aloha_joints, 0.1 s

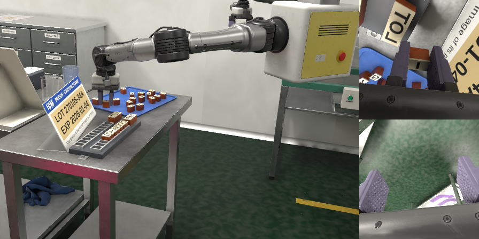R joints 102 27 -89 88 100 -96 62, 561 -108 301, 0 0 -100, 0 -100 0, 94. L joints 94 100 -108 87 90 -75 -41, 309 706 93, 1 0 -100, 48 88 0, 26. Torso joints 337. Base. Camera -1077 1242 572, 80 -50 -35, -51 -86 5
[1.635, 1.740, -1.890, 1.524, 1.573, -1.308, -0.716, 0.28, 1.778, 0.474, -1.557, 1.535, 1.752, -1.684, 1.073, 1.00, 0.337, 0.000, 0.000, 0.000]

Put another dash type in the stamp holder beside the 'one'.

[1.647, 1.867, -1.881, 1.534, 1.559, -1.326, -0.925, 0.24, 1.781, 0.472, -1.556, 1.533, 1.754, -1.688, 1.073, 1.00, 0.334, 0.000, 0.000, 0.000]
